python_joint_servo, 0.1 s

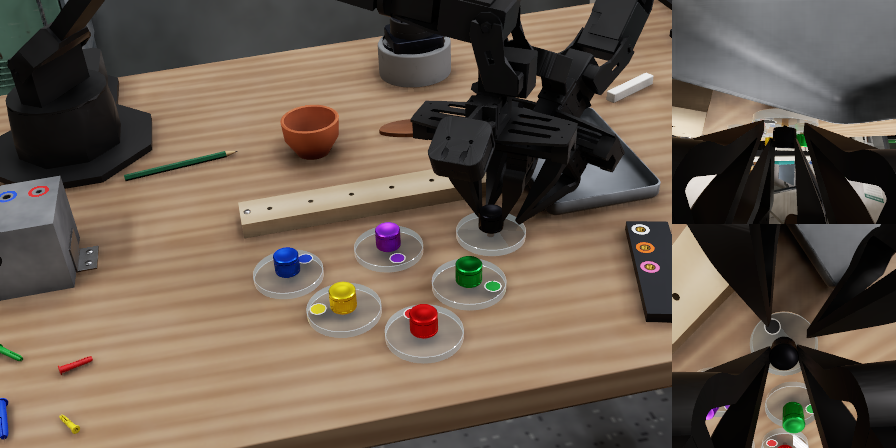R joints 53 49 49 0 82 89, 399 -24 754, 0 -1 -100, 60 80 -1, 24. L joints 56 29 108 -1 -12 1, 381 0 742, 46 -68 -58, 83 56 0, 36. Camera 1090 -263 1258, -81 10 -57, 18 98 -9
right.servo_j([0.921, 0.853, 0.861, 0.000, 1.434, 1.558])
right.gripper.move(0.024)
left.servo_j([0.970, 0.513, 1.882, -0.023, -0.210, 0.017])
left.gripper.move(0.036)

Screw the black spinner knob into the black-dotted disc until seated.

right.servo_j([0.921, 0.853, 0.861, -0.002, 1.429, 1.976])
right.gripper.move(0.019)
